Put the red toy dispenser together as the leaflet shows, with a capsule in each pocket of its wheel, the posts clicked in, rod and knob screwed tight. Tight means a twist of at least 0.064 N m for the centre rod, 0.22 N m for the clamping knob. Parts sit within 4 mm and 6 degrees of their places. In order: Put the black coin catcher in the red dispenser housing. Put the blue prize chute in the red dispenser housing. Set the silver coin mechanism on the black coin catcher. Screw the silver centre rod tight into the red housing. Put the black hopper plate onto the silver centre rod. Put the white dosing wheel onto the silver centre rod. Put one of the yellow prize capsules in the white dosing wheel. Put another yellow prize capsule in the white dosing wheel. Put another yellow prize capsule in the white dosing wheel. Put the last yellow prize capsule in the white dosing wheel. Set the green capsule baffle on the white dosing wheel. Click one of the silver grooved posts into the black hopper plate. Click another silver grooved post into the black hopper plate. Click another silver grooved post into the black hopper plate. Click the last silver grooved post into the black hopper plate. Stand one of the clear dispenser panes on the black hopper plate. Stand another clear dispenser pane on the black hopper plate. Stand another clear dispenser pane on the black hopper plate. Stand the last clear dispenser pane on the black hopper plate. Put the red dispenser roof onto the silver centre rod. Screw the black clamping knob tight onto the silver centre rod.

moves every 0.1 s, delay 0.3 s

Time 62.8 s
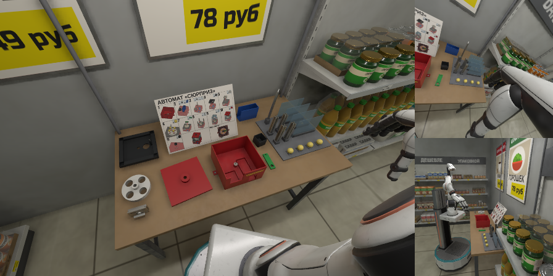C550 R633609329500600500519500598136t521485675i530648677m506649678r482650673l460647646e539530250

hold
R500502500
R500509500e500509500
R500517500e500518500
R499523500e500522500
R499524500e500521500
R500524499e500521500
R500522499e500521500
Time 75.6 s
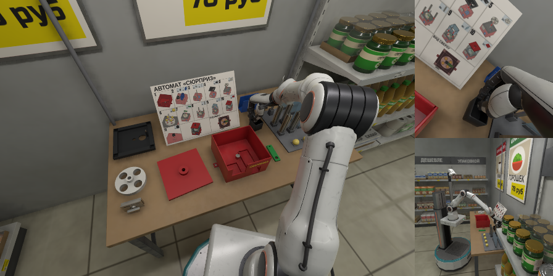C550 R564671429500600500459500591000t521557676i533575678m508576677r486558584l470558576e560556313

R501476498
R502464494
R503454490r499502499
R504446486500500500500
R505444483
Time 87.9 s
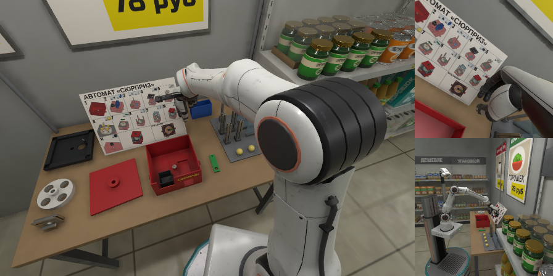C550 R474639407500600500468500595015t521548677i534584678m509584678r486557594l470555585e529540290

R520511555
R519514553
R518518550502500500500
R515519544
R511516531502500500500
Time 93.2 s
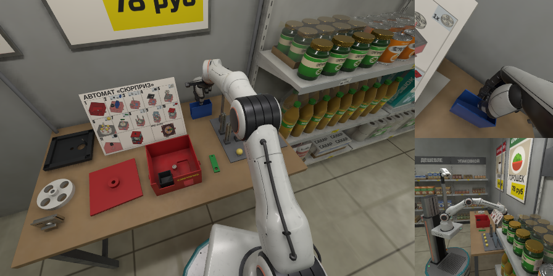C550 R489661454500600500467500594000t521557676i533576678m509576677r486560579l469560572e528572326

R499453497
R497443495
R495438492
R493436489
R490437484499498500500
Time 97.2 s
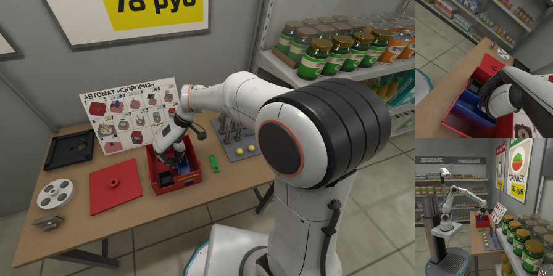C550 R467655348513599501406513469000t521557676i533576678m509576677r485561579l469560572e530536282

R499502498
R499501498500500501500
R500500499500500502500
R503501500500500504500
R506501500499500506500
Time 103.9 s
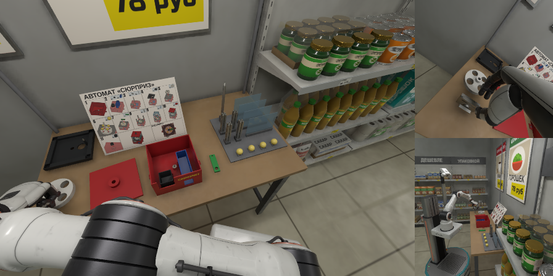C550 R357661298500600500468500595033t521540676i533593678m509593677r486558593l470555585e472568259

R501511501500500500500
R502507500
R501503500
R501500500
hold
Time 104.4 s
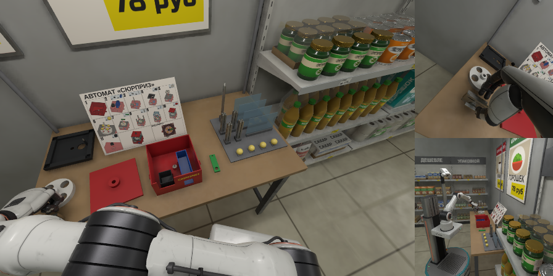C550 R356669297500600500469500595033t521540676i533593678m509593677r486558593l470555585e470572259

hold
Rt500502500i500498500m500498500
Rt500504500i500496500m500496500
hold
Rt500503500i500496500m500496500
Rt500503500i500496500m500496500
Ri500496500m500496500
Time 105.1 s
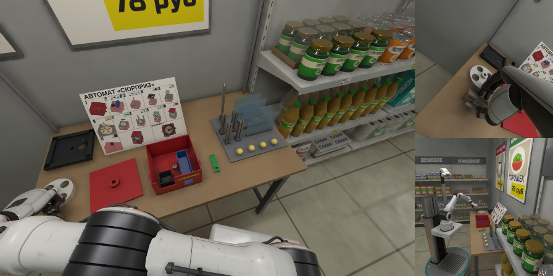C550 R356670297500600500469500595027t521542676i533591678m509590677r486558593l470555585e470572259

Rt500503500i500496500m500496500
Rt500503500i500496500m500496500
Rt500503500i500496500m500499500
Ri500499499m500499499
Rt501510497i499496498m500496498r500500497l501501497
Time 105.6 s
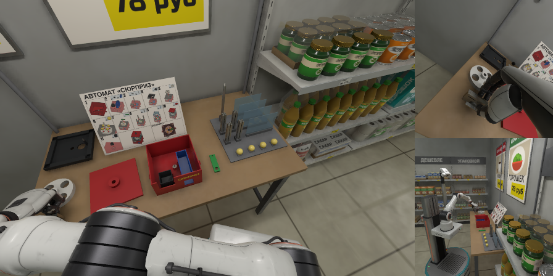C550 R356670297500600500469500595017t522546676i533585678m509585678r486558593l470555585e470572259

Rt501517494i499493497m499492496r500500496l501501496
Rt502518494i498492497m499492496r500500496l501501496
Ri498490497m499491496r500500496l501501496
Rm500491497r500501496
Rr500501496l500501497
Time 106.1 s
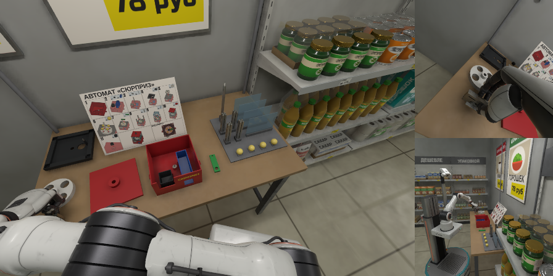C550 R357670297500600500469500595014t522549676i533584677m508584677r486557590l470556581e470572259

Rt501517495r500501496l500501497
hold
R501495500i499491497r500501496l500501497
R502490501
R506482502
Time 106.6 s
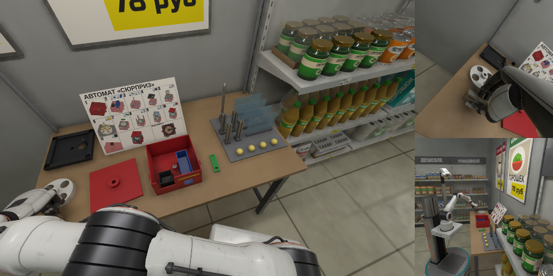C550 R357670297500600500469500595013t522549676i533584678m509583677r486558584l469558575e470572259

R513476504r499502498l500501499
R528472508
R542472512
R553474516
R557478517
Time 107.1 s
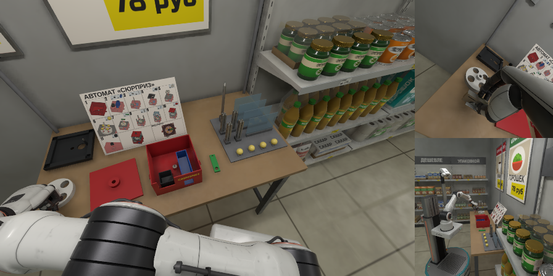C550 R363661299500600500469500595013t522549676i534583678m509583677r485560580l469560573e476563259

R559480518
R560481517500500499500
R561481518
R561482518
R560483518
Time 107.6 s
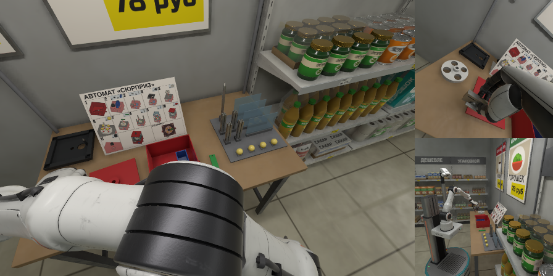C550 R393649308499600500468499595013t522549676i534583678m509583677r485561580l469560573e502541261

R560483518
R560484518500499499500
R561485518
R562488518
R560490518
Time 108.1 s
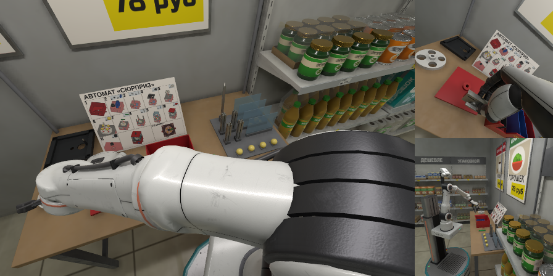C550 R425640318499600500468499595013t522549676i534583678m509583677r485561580l469560573e530531258

R558497517
R552503515
R537506511
R522506507
R510504503
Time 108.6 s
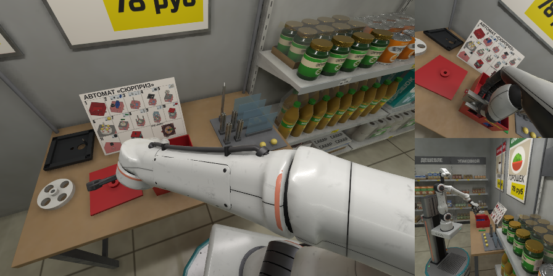C550 R457638327499600500467500594013t522549676i534583678m509583677r485561580l469560573e553530247

hold
hold
hold
hold
R501500501
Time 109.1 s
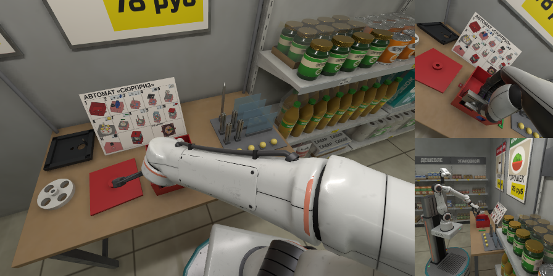C550 R462640329500600500468500595013t522549676i534583678m509583677r485561580l469560573e555531245

R501502502
R501503501499501501500
R501504500
R501504500
R501503500
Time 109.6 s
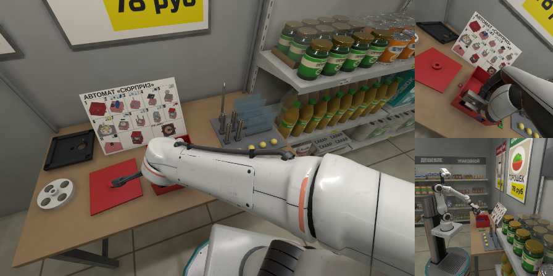C550 R462641329500600500468500595013t522549676i534583678m509583677r485561580l469560573e554531246

R501503500
R501503500
hold
R501499499
hold
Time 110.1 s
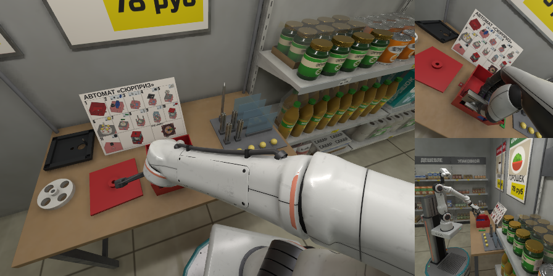C550 R462644330499600499468500595013t522549676i534583678m509583677r485561580l469560573e552530247

hold
R501502500
R501506500
R501512500
R501516500
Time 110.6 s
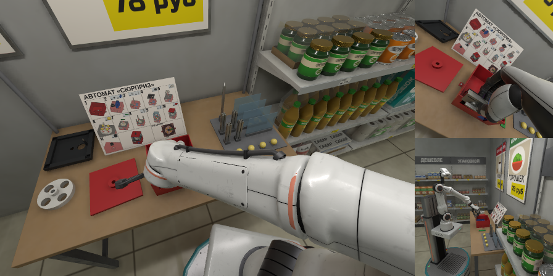C550 R462645329499600500468500595013t522549676i534583678m509583677r485561580l469560573e552530247

R501518500
R502516499
R502512499
R501508500
R501504500
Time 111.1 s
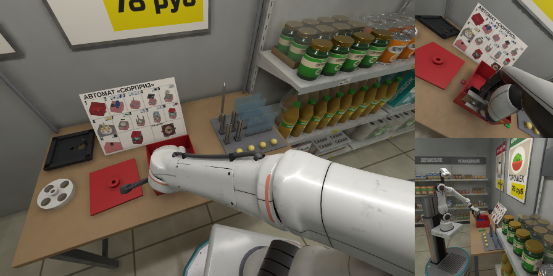C550 R462654329500600499468501595013t522549676i534583678m509583677r485561580l469560573e547530251

R501501500
hold
hold
R501500500t501509497i499496498m500496498
Rt500501500i500500501m500499500
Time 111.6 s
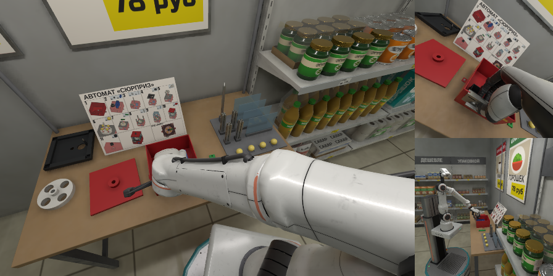C550 R462657330499600499468500595014t522549676i534583678m509583677r485561580l469560573e546530252

Rt500499500i500501500m500501500
R501499499t500499500i500502500m500502500
R501495499t500498500m500502500
R501489500t500498500i500503500m500503500
R501479500t500497500m500503500
R501473500t500498500i500503500m500503500r500498505l500500503
R500475499l501497507
R501482499t500499500m500501500r501496506l501498504
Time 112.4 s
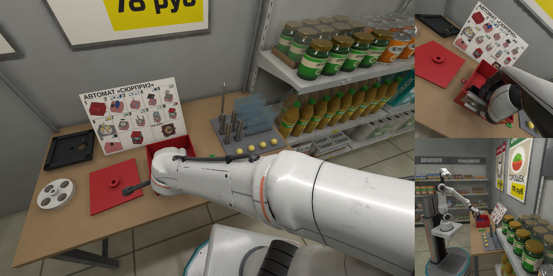C550 R463652329499600500468500595022t521545676i534588678m509588678r485561580l469560573e549530250

R501490500i500501500r500499508l501498506
Rl501498505
Rr500501505
Rr500500503l501500502
Rl501500502
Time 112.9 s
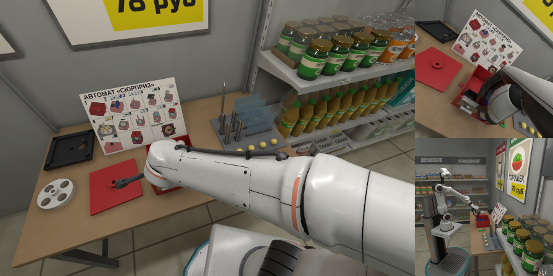C550 R462644329499600500468500595026t521543676i534590678m509590678r486557591l469556582e553530247

B499506500
B496518500
B493531500
B491542500
B490549500
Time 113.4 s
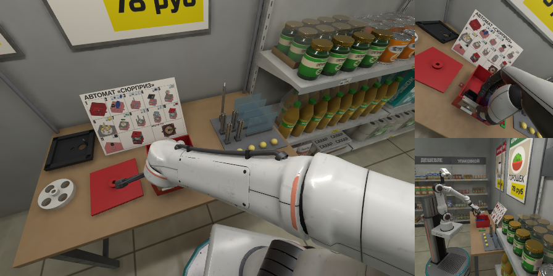C550 R462644329499600499468500595026t521543676i534590678m509590678r486557594l470555585e554531247

B489556500
B488560500
B487561500
B487560499
B489555499
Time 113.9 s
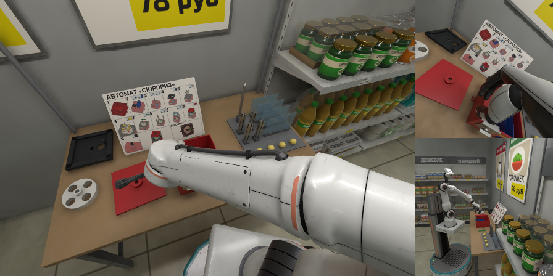C550 R462644329499600499468500595026t521543676i534590678m509590678r486557594l470555585e553530247

B490548500
B491540500
B493530500
B497517500
hold
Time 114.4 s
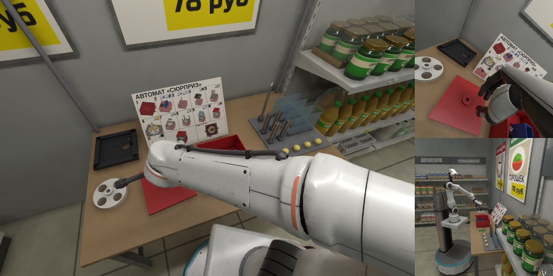C550 R463644329499600500468500595026t521543676i534590678m509590678r486557594l470555585e553530247

hold
hold
hold
hold
R501499500t500496501i500506502m499498498
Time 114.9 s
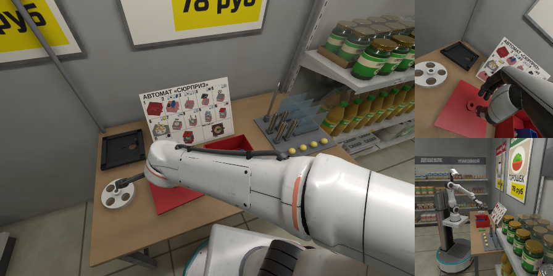C550 R463644329499600500468500595026t521543676i534590678m509590678r486557594l470555585e553530247

Rt500480503i498523504m498483484
Rt500464503i497542502m498474460
Rt501457500i493542498m500476446
Rt500463496i492532495m501494453
Rt500478495i492516495m502501473
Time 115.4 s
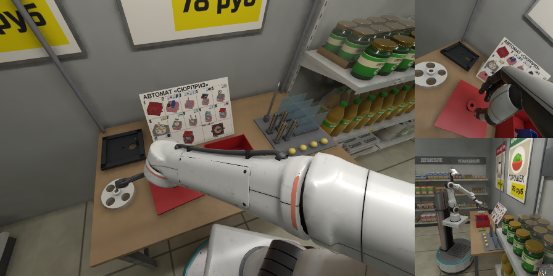C550 R463644329499600500468500595050t521522680i532616682m507570656r486557594l470555585e553530247

Rt500490497m501501489
Rm500499496
Rm500499498
hold
R504498502t500511501i500496500
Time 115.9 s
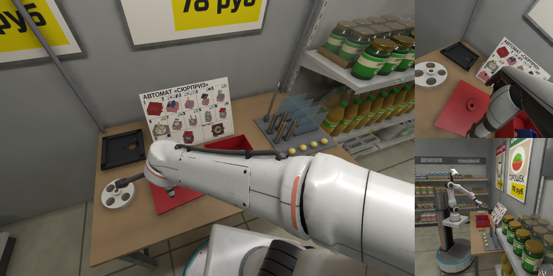C550 R463644329499600500468500595097t522485675i522643678m509562606r486557594l470555585e553530247

R508496505500501500500t500517502i500491500
R516492511500502500500t499516501i499493499
R525488519500503500500t499513500i499494498
R531486525500505500500t500512500i500493499
R534486527500505500500t500512500i500488500
R535487528501505499500t500511500i500487500
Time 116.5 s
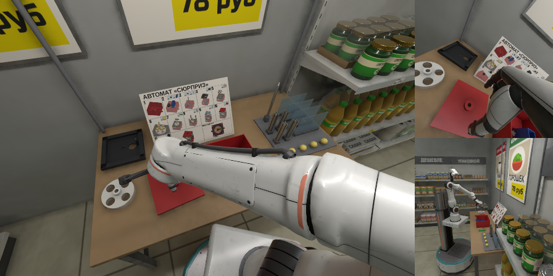C550 R467641333499600499470500595074t521502677i521633678m509562606r486557594l470555585e555531244

R535487528501505499500t500510500i500487500
R535488528501505499500t500509500i500488500
R536489528501505499500t500509500i500489500
R535489529501505499500t500499500i500498500
R536489529501505499500t501507499i501492499m500500497r500500497l500500498
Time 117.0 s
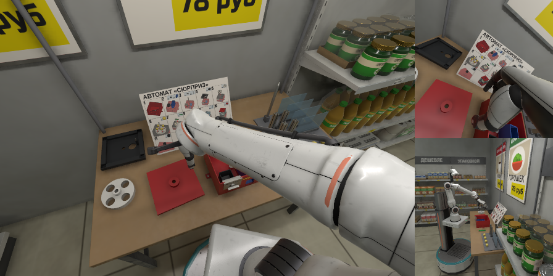C550 R486634348499600499479501598047t521520677i521614678m509562606r486557594l470555585e554531239

R535489528501505499500t500502500i500497500m500500499r500499500l500500501
R535489528501505499500t500501500i500499500m500500501r500500501l500500501
R535489529501505499500t500507499i500493499m500500499r500500499l500500499
R536489529501506498500t500501500i499500500m500500501r500501500l501500500
R536490528501506498500t500506500i500495500m500500499r500500499l501500499
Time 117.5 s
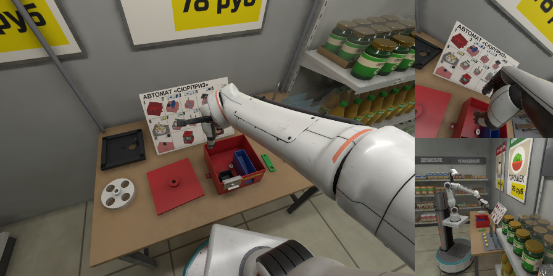C550 R504629364498600499488500599034t521528676i522604678m509562604r486557593l470555584e548531241

R536489528501505499500t500497501i500504501m500500502r500500501l500500501
R535489529501505499500
R535490529501505499500
R535490528501505499500
R535490527501505499500
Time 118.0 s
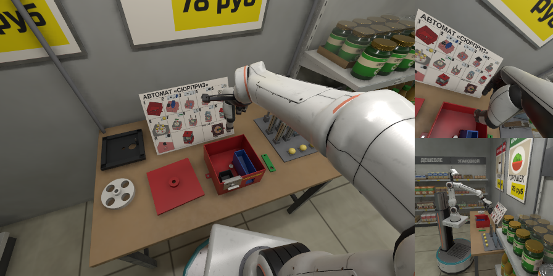C550 R524623380499600500497500600031t521530677i522603678m509561605r486557593l470555584e545530250

R535489528501505499500
R535490528501505499500
R535490529501504499500
R535490528501503499500
R535490528
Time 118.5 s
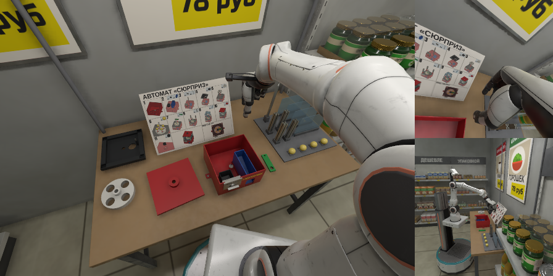C550 R543618396499600500506500600033t521528677i522605678m509561606r486557594l469555585e545530263

R534490527
R535490528
R535490528
R534491527
R534491527
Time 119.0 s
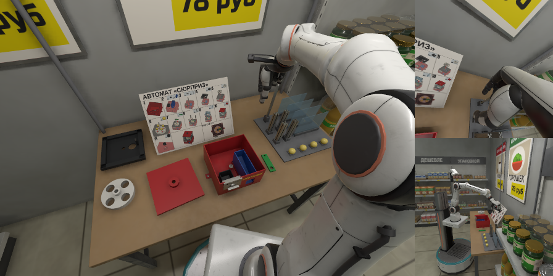C550 R562613412500600500510500600033t521528677i522605678m509561606r486557594l469555585e549534279

R534491527
R533492526
R528494521
R519497514
R510498508
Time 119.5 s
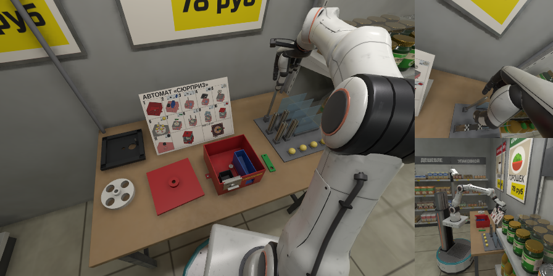C550 R580608428500600499510501600033t521528677i522605678m509561606r486557594l469555585e556542296

hold
hold
hold
hold
hold
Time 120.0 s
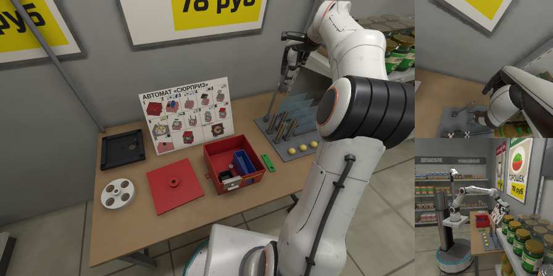C550 R588607433500600500510500600033t521528677i522605678m509561606r486557594l469555585e559546301

R499499498
hold
R500498498
hold
hold
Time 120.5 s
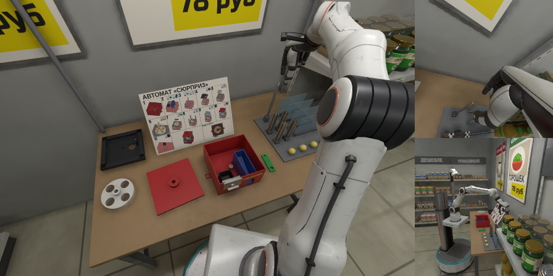C550 R587607433500600501510499599033t521528677i522605678m509561606r486557594l469555585e559545300

R499500499t500505500i500497500
R498501500t500507500i500495500
R496503500i500495500
R495505500t500504500i500495500
R495506500t500503499i500496499m500500499l501500499
R495507500t500510498i500490498m500500496r500500497l501501497
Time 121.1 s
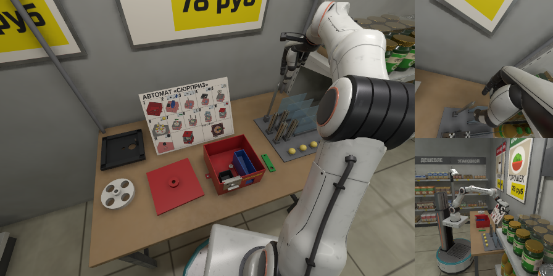C550 R587608434500600500510499599025t522535677i522601678m509561606r486557594l469555585e559545300

R496511500500501500500t500502500i500498500m500501500r500500501l501500500
R498514499t500506499i500494499m500500498r500500498l500500499
R500517499500500500500t499495501i499503501m500500502r500500502l500500502
R500518499t500495501l500500501
R500519499
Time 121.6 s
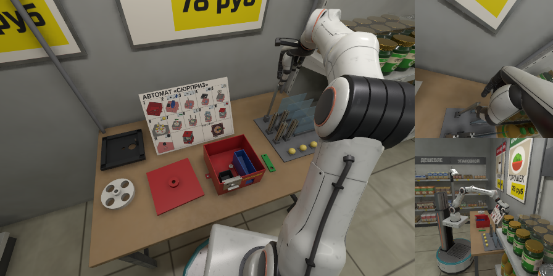C550 R584614434501600500511500599015t522541676i522594677m509562604r486557593l470556584e558545300

R500518499t500498500
R500517498
R500516499
R500512499
R500506499
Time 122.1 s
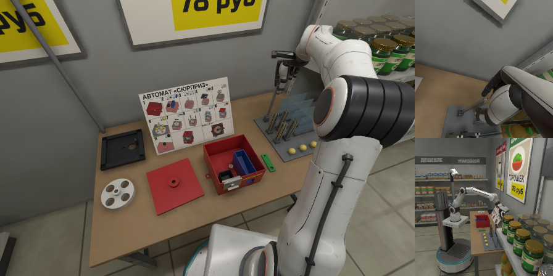C550 R584624434500600500511500599021t521536677i521596678m509561605r486557594l470556585e558546301

R500502498
hold
hold
hold
R500498500
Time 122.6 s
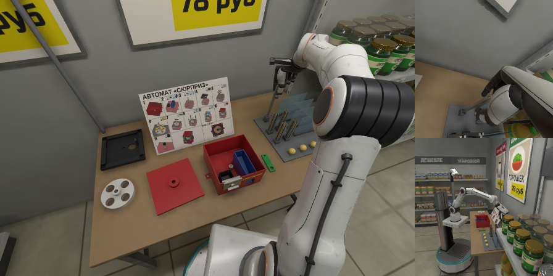C550 R584628434500600500511500599021t521536677i521596678m509561605r486557594l470556585e558546302

Rt500503500i500497500
Rt500505500i500494500
Rt500505500
Rt500504500i500494500
Rt500504500i500494500
Rt500504500i501494500
Rt500504500i501494500
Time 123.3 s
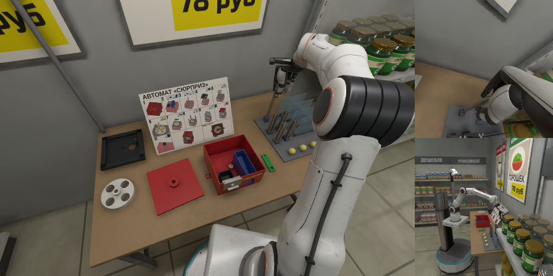C550 R584628434500600500511500599014t522541677i522591678m509561605r486557594l470556585e558546302

Rt500504500i501494500
Rt499504500i500494500
Rt499504500i500494500
Rt500502500i500497500
Rt501505498i501494497m500500499r500500499l500500499
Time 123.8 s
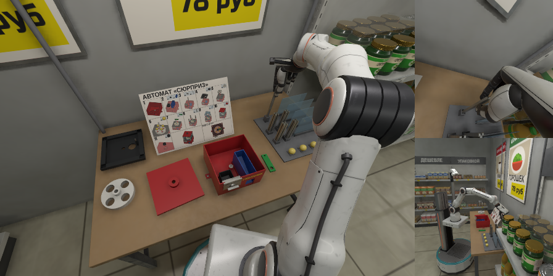C550 R584628434500600500511500599003t522548677i523581679m509561605r486557594l470556585e558546302

Rt501511496i502489495m500500496r500500496l501500496
Rt502516495i503485494m500500495
Rt502515496m500500495r500500496l501501496
Rm500500495r500500496l501501496
Rm500500496r500500496
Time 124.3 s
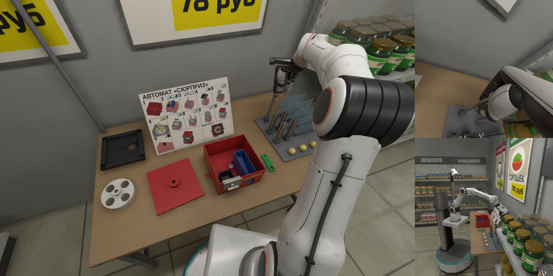C550 R584628434500600500511500599000t521549676i523578678m509562602r486557591l470556582e558546302

Rm500500496r500501496l500501497
Rm500500496r500501496l500501497
R501498499
R501495499m500500496r499501496l500501497
R500490499
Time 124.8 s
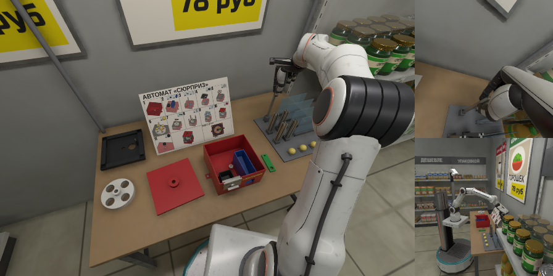C550 R584628434500600500511500599000t521550676i524578678m509562595r486557585l470557577e558546302

R500483499m500501497r499502498l500501498
R500476499
R499471499m500502498r500502499l500501499
R496466500
R489459501
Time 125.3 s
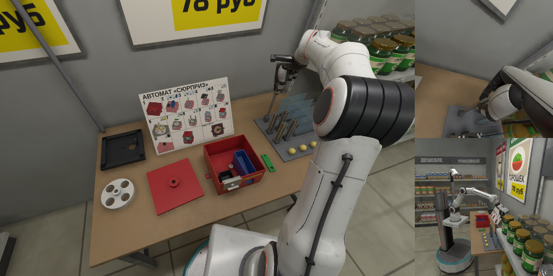C550 R584623434500600500511500599000t521550676i524578678m509563590r486559580l469559573e558546301

R480452502
R470449502
R462451502
R456454501
R453458499500502500500
